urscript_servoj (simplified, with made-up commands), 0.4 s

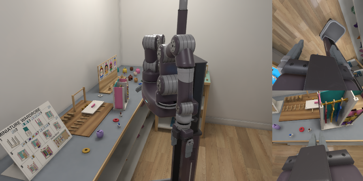R joints 121 -10 93 92 71 52 -173, 120 -407 212, 73 -23 -64, -29 -96 1, 14. L joints 95 -10 64 119 0 7 -76, 43 375 212, 0 -1 -100, 33 -94 1, 94. Torso joints 855. Base. Camera 393 1179 867, -15 -91 -38, -99 16 -1
right: servoj([2.1177, -0.1821, 1.6151, 1.6003, 1.2389, 0.9017, -3.0158])
right: rq_move(218)
left: servoj([1.6586, -0.1703, 1.1093, 2.0852, 0.0077, 0.1227, -1.3261])
left: rq_move(0)
set_torso([0.855])
set_base([0.000, 0.000, 0.0000])

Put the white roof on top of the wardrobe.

right: servoj([2.1165, -0.1805, 1.6149, 1.5984, 1.2393, 0.9016, -3.0147])
left: servoj([1.6589, -0.1719, 1.1094, 2.0872, 0.0083, 0.1219, -1.3271])
set_base([-0.009, -0.013, 0.1182])
